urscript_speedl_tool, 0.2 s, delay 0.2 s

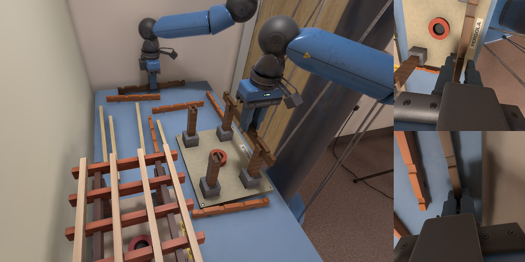R -145 511 825, 0 100 0, -35 0 94, 10. L 166 372 442, -1 100 0, 95 1 30, 23. Base. Camera 1299, 5 68 74, 100 -8 0

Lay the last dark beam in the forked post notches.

speedl(in_tool([-0.002, -0.080, -0.213, 0.00, -0.02, -0.48]), a=5) # right
rq_move(255) # right
speedl(in_tool([-0.151, -0.057, -0.141, 0.00, 0.00, 0.00]), a=5) # left
rq_move(206) # left
set_base([0.000, 0.000, 0.00])
